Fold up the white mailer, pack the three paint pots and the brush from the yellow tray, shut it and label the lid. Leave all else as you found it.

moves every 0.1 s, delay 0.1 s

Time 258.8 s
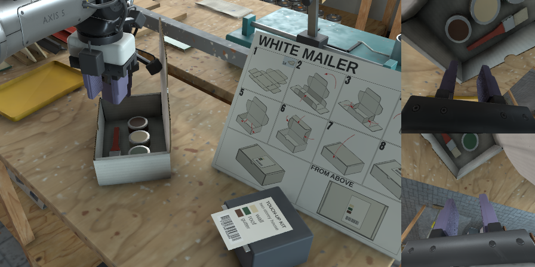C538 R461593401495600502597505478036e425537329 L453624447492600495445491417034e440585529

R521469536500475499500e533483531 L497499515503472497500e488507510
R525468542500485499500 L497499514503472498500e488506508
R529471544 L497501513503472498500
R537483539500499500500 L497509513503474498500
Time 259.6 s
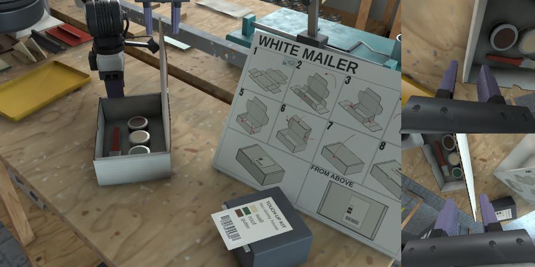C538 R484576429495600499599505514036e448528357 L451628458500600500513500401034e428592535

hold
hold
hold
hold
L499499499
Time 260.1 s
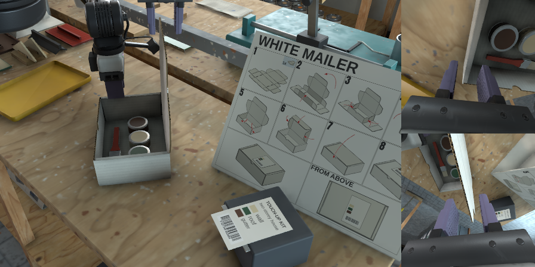C538 R485576428495600499599505514036e448528357 L451628457500600500513500401034e428592535

hold
hold
hold
R499504500 L499505500
R498509500500499500480 L498511499500499500488
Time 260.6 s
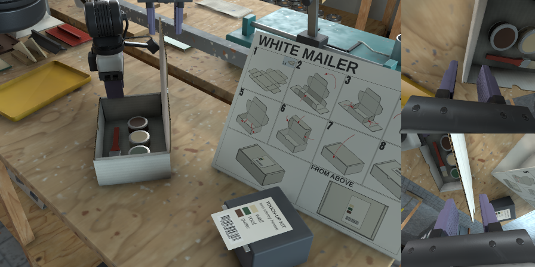C538 R485576428495600499599505514036e448528357 L451628457500600500513500401034e428592535

R498515500 L498517499
R499518500 L499521500
R499518500 L500520501
R499515500500500500468 L500515501500500500477
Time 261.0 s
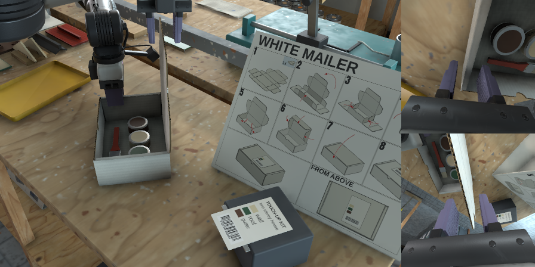C538 R484581428495600499599505515032e448531357 L450634457500600500514500401031e426593535

R499509500 L500508500
R500503500
L501501500500500500497
hold
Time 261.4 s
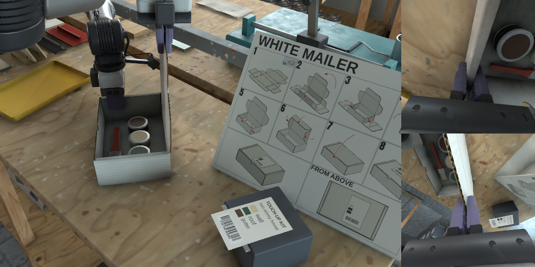C538 R484586428495600499599505515003e447533357 L450638457500600500514500401009e425594535

hold
R500500499500500498500
R496500499501500490500
R491500498503500480500
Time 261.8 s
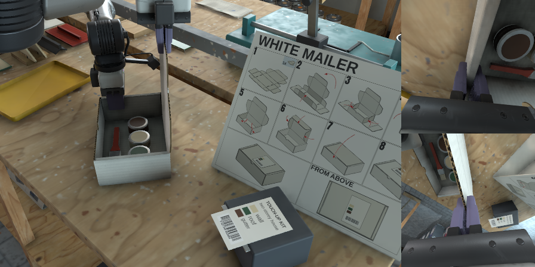C538 R484586428498600500599502514002e447533357 L450638457500600500514500401009e425594535

R488501497504500474500
R489503498504500473500
R490503498504500474500
R490504498504500474500
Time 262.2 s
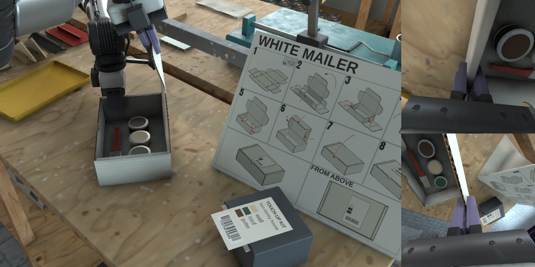C538 R479586428533594505593467513002e442535348 L450638457500600500514500401009e425593535

R491505498504500473500e486515487
R492506499504500473500
R492506499503500474500
R492507499504500474500
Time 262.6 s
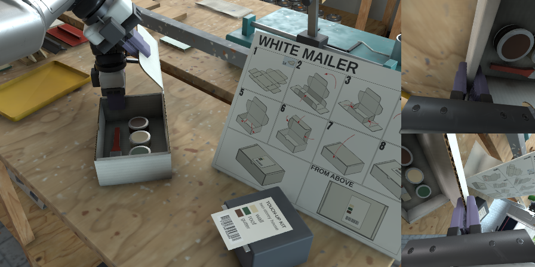C538 R475588427565575510574434511002e436541342 L450638457500600500514500401009e425594535

R494509499504500470500
R495510499505500466500e482530499
R496511499505501465500e484529503
R498511499505501466500e486529507
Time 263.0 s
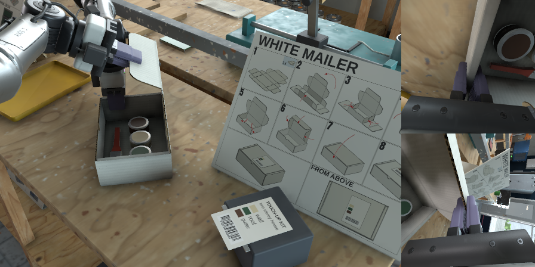C538 R472592427593533514532405505002e426556341 L450638457499600500514500401009e425594534

R499510499504501470500e488527509
R499507499503501476500e492520509
R500504499502501485522
hold
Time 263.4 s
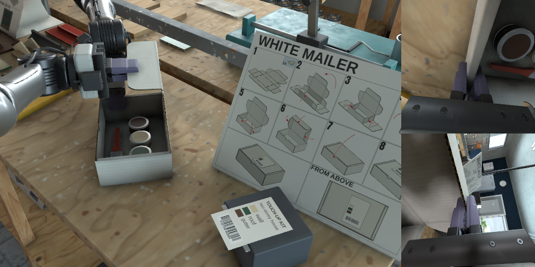C538 R471595427599500515500400500002e423564343 L450638457499600500514500401009e425594534

R501500500
hold
hold
hold
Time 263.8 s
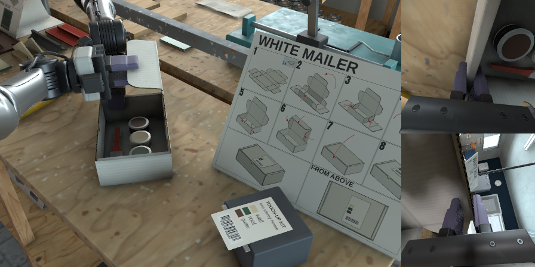C538 R471595426599497515497400500024e423565344 L450638457499600500514500401009e425594534

R499505500500500502506
R499513500499500507500
R499519500498500512503
R500519500497500515500
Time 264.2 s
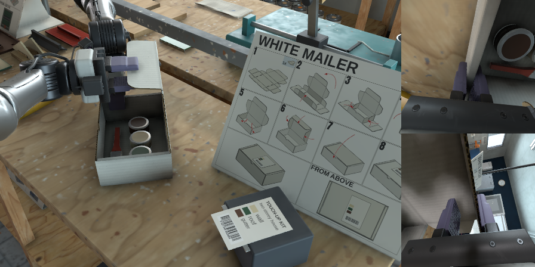C538 R471598426599503515503400500034e422565344 L450638457499600500514500401009e425594534

R501517500497500516500
R503515500498500516500e506493500
R505513501498500515500
R507510501498500515500
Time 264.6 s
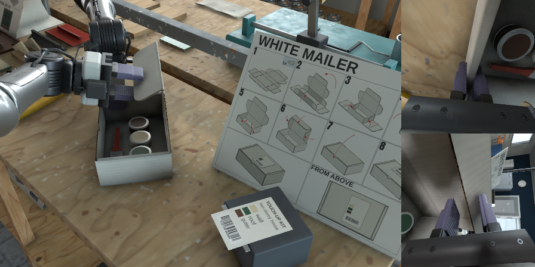C538 R472604427596524514524403503035e423564344 L450638457499600500514500401009e425594534

R506508501498500515500 L499501501500500499517
R506506501498500514500
R504505501498500511500
R502503501499500507500
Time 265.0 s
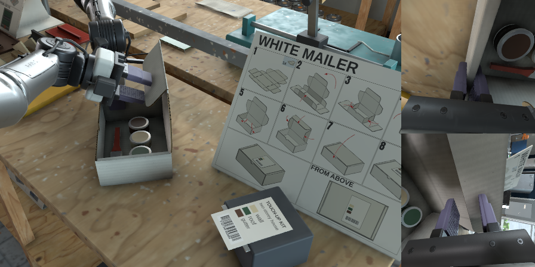C538 R475607427589543513542410506034e426561344 L450638457499600500515500401009e425594535

R493499499498500509500
R480493497497500516500e505485494
R469484495497500523486e507477491
R462476494496500527500e509472490
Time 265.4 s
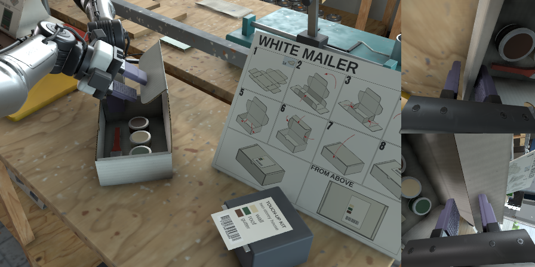C538 R469605426581558512557419508034e428557343 L450639457500600500514500401026e425594535

R467477495496500522500
R483487498498500512500
R495497500499500504500
hold
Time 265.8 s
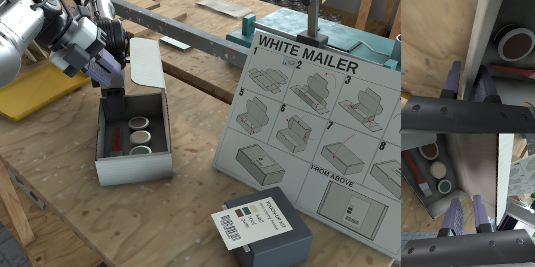C538 R459598425564577509576436511020e430549340 L450639457500600500514500401026e425594535

R500500500
hold
hold
R502502489505511506480 L500483500
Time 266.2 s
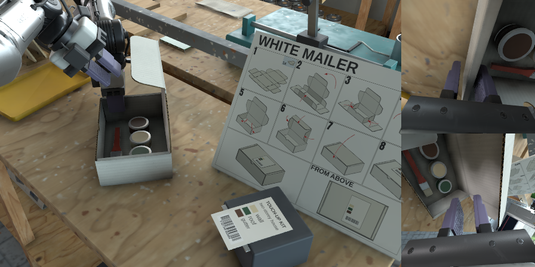C538 R459598425564577509576436511020e431548340 L450639457500600500514500401026e425594535

R503504478509522512500 L500465501500500500474e510493503
R504504472511528514500 L501459506498500499500e510491511
R504504473511528514500 L500462514496500499500
R502504475511528515500 L499464520494500499500
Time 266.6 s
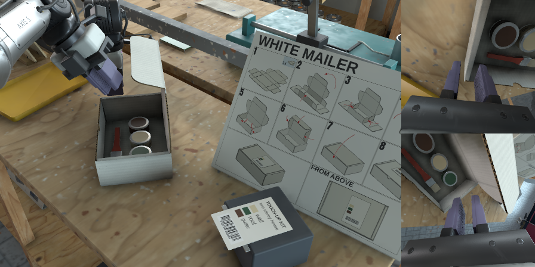C538 R460599416552585501583449479010e426549336 L450625458501600498514497401024e428591537

R502505475510527515500 L500465522493501500500
R503504474510527515500 L503466523493502500500
R503504475511528515500 L507468524493505499500
R502503476511528515500e487495487 L513475522494511500500
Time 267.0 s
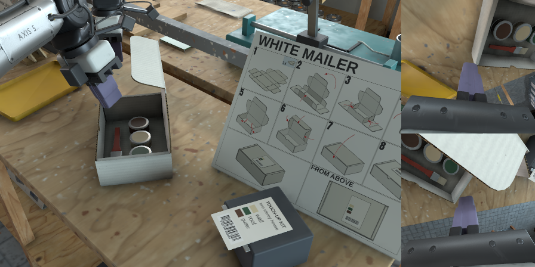C538 R461601404529596499573477436000e418549328 L451609469502599486511486402000e428586551

R503503476511528514500e487494487 L519483519496517500500
R505503474510527515500 L523491514497520500500
R507504474511525516500 L522497511498521501500
R517504474511517517500 L522500509499521501500
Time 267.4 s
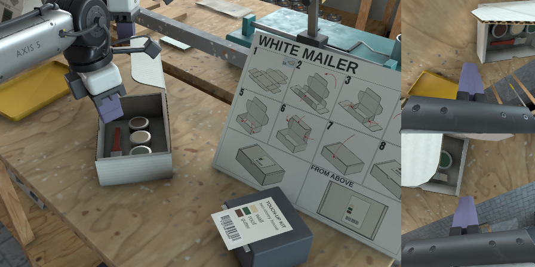C538 R463603395511599505548499412000e414547325 L459604475498598482488481402000e431580557

R529503474510506516500 L523500509500521500500
R538501482506489511500 L524500509499521500500
R540501492503475506500 L524501509499521500500
R539502499501467502500 L523501509499521500500
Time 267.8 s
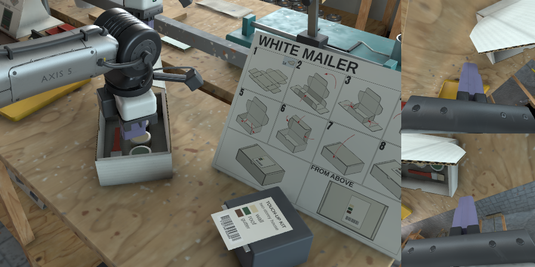C538 R475604386491598516547519414000e415546325 L468604479491598482459480411000e436574559

R538502501501467500500 L524501505499520500500
R538501511500471500500 L527500495500516500500
R536501521500477500500 L527500486500511500500
R523500518500486500500 L518500488500506500500
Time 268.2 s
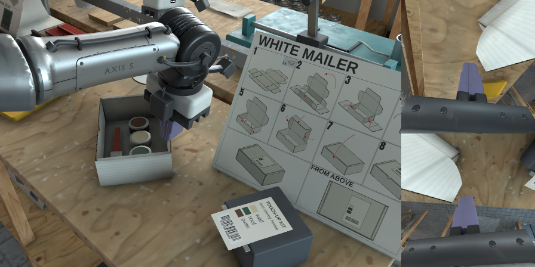C538 R493604390482598512581521445000e433546341 L481605478486598484436479426000e444570554

R508500507
hold
hold
R495499503500500499500 L495498496
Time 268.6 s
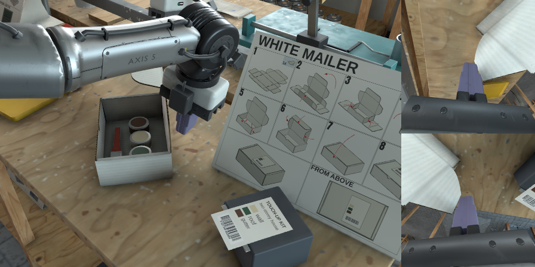C538 R495604391482598511583521449000e435546344 L482605477486598485435479427000e445570552

R488498504500499499500 L488498491500499500500
R477500502e489498486 L477500489
R470502499500501500500 L470502490500499500500
R468505499501505502500 L469504491498495501500
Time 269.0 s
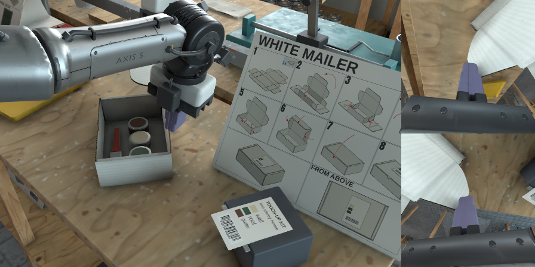C538 R489604392483598511584520449000e432546340 L476604473486598485435480426000e445571552

R469507501503510504500 L471507490496490503500
R471509505505516506500 L474508488494483504500
R473509508506522507500 L477509485492478504500
R476509512508528508500 L480509482490472504500
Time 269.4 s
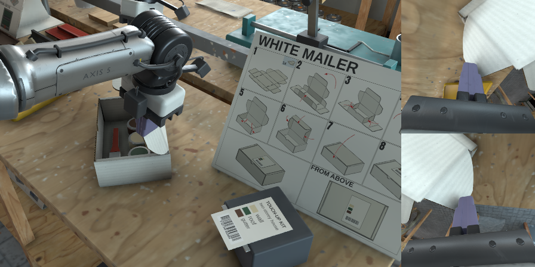C538 R475607393480596520569529433000e422549332 L463607469487596475454471416000e436578554

R479508514510533507500 L484508481489467504500
R483506515511533506500e478510488 L488506481488467503500
R486503515511530506500 L491504481488470502500
R489500514510525504500 L494500483489475501500
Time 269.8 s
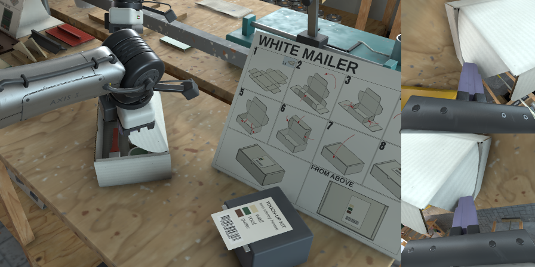C538 R468610398484590540535543417000e415552328 L458610462497590458492457410000e427585553

R490499511508520502500 L495499486492480500500
R490503507505511501500 L493502491494488499500
R489506503504504501500 L490506494
R492505501
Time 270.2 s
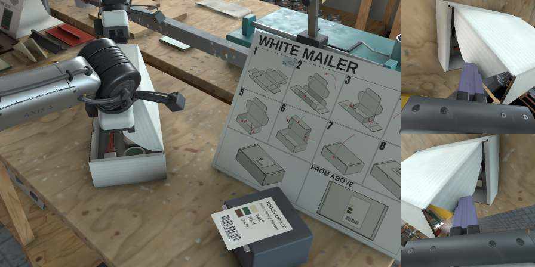C538 R464610402492586551513552415000e408555325 L455610457508585448513448416000e417591552

L497503499499501500500
R500501500 L500501499
hold
hold
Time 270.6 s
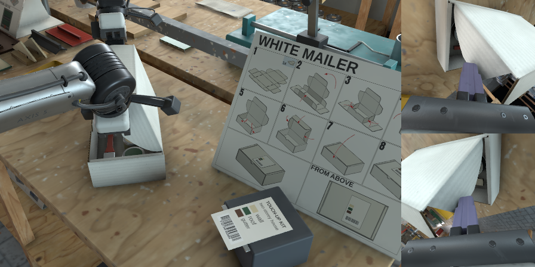C538 R463611402492585553513553416000e406555324 L454611456508585447513447416000e415592552

R494506499 L495506498
R490512498500500501500 L490511497500501501500
R486517497499500504500 L486517497500501504500
R486519498498500507500 L487519497500500507500
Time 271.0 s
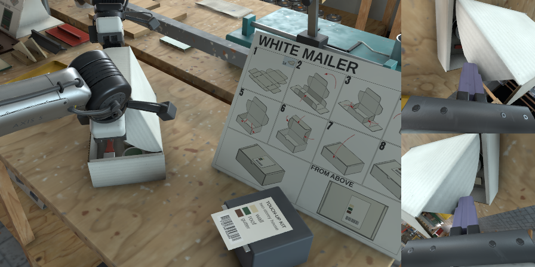C538 R460614401492585553512553416000e405556324 L451614456507585447513447416000e414593552

R488520499496500509500 L489519498501500509500
R490519499494499508500 L490519498503501510500e501502496
R491517499490499503500 L491517499508501506500e507501492
R493514498486498496500 L493514500514501500500
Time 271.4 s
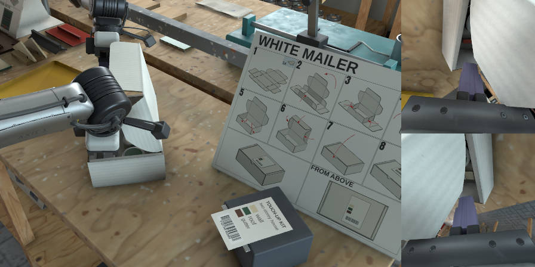C538 R455622400482588545507546412000e406559326 L446623455496588452519454413000e413594550

R496513498483498491500 L495513501519502497500
R499513497482498489500 L498514502521502495500
R499512496485499490500 L498513504518501495500
R497511494489500492500 L496511504513500497500
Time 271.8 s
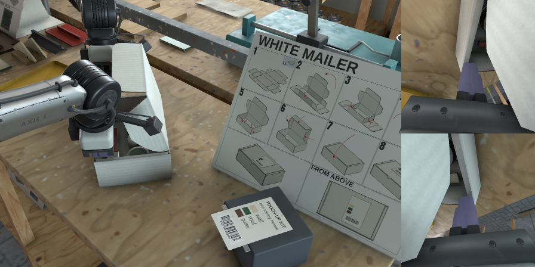C538 R454628399494597522514523404000e407560327 L445628456501597477515477404000e417595543

R495510496494500496500 L494509503507500499500
R496508498e500500500 L495508501
R499504499
R500501499
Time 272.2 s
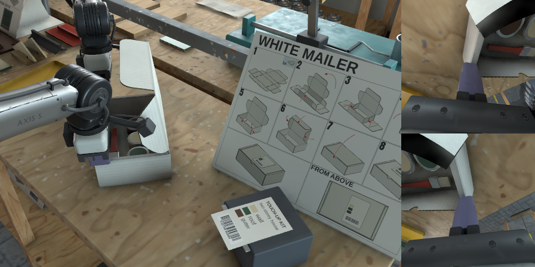C538 R452631398498598517515517403000e407560328 L443631457502598483515483403000e416596541

hold
hold
R506482480501498501500 L500483520499502500500
R515465463502494501500 L503466539498506500500
R531459466505484502500 L518460541494516500500
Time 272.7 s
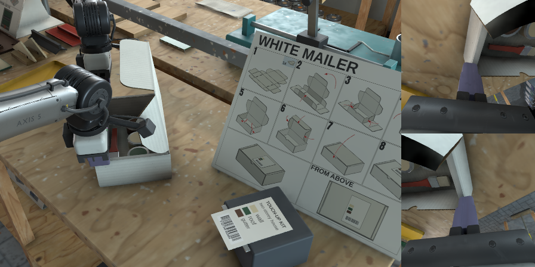C538 R453629395497598518516518403000e406558326 L443629459502598482514482403000e416595544

R543464482509474504500 L533464531490525501500
R550467493511470505500 L544466523488530501500
R548470500511469506500 L546469515488531502500
R540479520510469506500 L544478493489530503500
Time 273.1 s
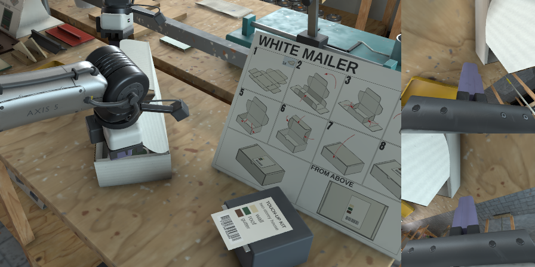C538 R468613385485596526544529415000e413549325 L454614473494595471484470406000e424582560

R532487538508472505500 L542487475491526503500
R518494531504483503500 L526494477495517502500
R506498512501494501500 L509498490
L498501499
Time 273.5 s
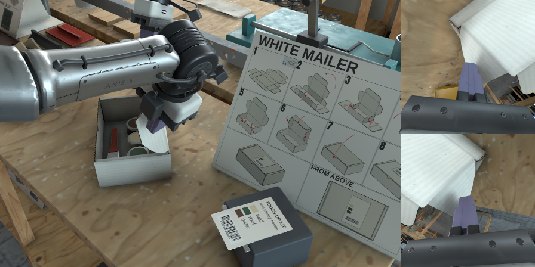C538 R483606396468591528568542441000e430549339 L471607467478591464453458422000e438577552

hold
hold
hold
L500501500
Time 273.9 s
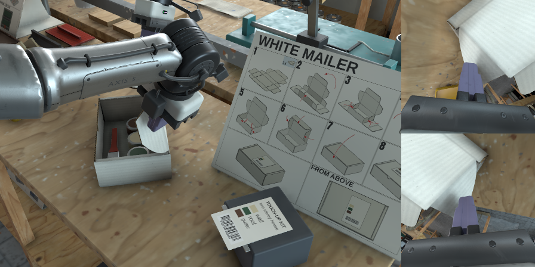C538 R482606396468591528568542441000e429549339 L471607467478591464453458422000e438577552

hold
hold
hold
R496501505 L498501495
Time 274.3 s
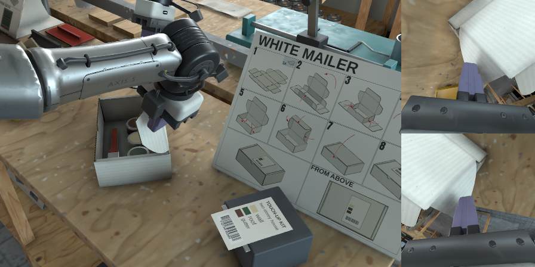C538 R482607396468591528568542440000e429549339 L471607467478591464453458422000e438577552

R492501509500502500500 L496501489499498500500
R489502509501512501500e492501492 L493501488499489500500
R489502506501523501500 L491501490498478501500
R488502505503530502500 L490502491497469501500
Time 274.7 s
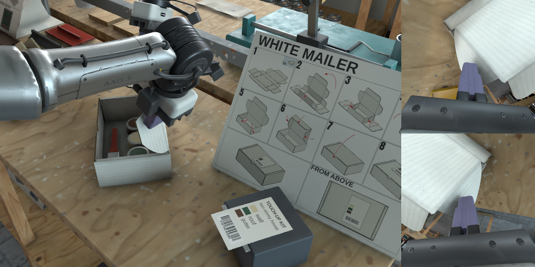C538 R480607399470590530564543436000e428550338 L469607464480591462458458420000e437579551

R487502506504533502500 L490502491496466501500
R487502506505533502500 L490503490495467500500
R487503505505529502500 L490503490495471500500
R487504504504518502500 L488505492496482500500
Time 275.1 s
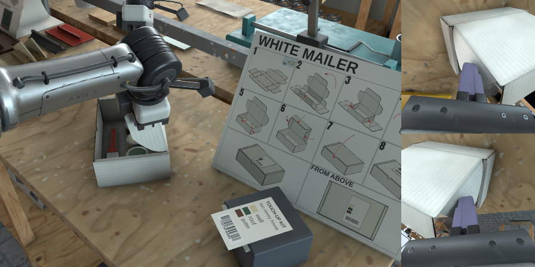C538 R474608401485588545529547417000e418552330 L465608460499588453498453412000e427585552

R486506502503508501500 L487506494497492499500
R484509500 L485509495498498499500
R481512498 L481512495
R480515497500499502500 L480515496499500503500
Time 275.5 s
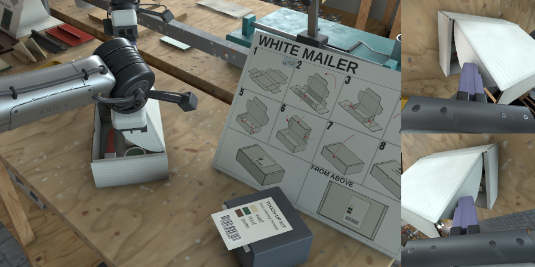C538 R469610402493586551513551415000e411554326 L460610458509586450513449415000e420590552

R482516498499499504500 L481517496500500505500
R483518498496499505500e498502500 L484518497502501506500
R485519498494500504500e501501501 L485518497505501505500
R488520499491499501500 L488520498508501504500
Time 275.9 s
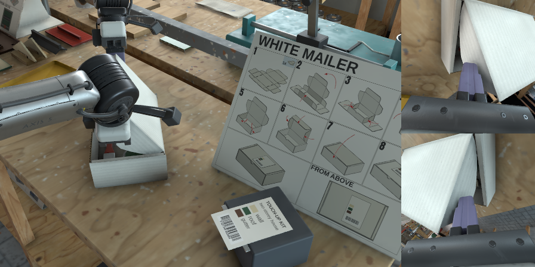C538 R461616401489587549511550414000e408556325 L452617456504586450516450415000e415592551

R490520499488499499500 L490521498511501503500
R494519499484499496500 L493520499516502501500
R497518499482498494500 L496518500520502500500
R498515497485498493500 L497515502518501499500
